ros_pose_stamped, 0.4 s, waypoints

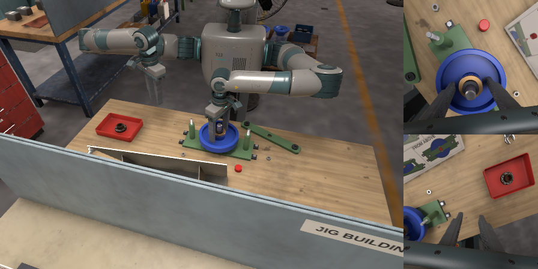R 436 -285 183, 0 0 -100, -60 -80 0, 40. L 489 -11 71, 0 0 -100, 87 -50 0, 80. Base. Camera 1251 55 813, -70 -13 -70, -17 99 -1
right_pose: {position: {x: 0.4365, y: -0.2852, z: 0.1827}, orientation: {x: 0.949, y: -0.315, z: -0.001, w: 0.000}}
right_gripper: {position: 0.0402}
left_pose: {position: {x: 0.4895, y: -0.0110, z: 0.0715}, orientation: {x: -0.865, y: -0.502, z: 0.000, w: 0.001}}
left_gripper: {position: 0.0796}
base: {forward: 0.0000, left: 0.0000, turn_left: 0.000}

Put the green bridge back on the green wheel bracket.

right_pose: {position: {x: 0.4364, y: -0.2851, z: 0.1829}, orientation: {x: 0.949, y: -0.315, z: -0.001, w: 0.001}}
left_pose: {position: {x: 0.4865, y: -0.0022, z: 0.1573}, orientation: {x: -0.865, y: -0.502, z: 0.000, w: 0.001}}
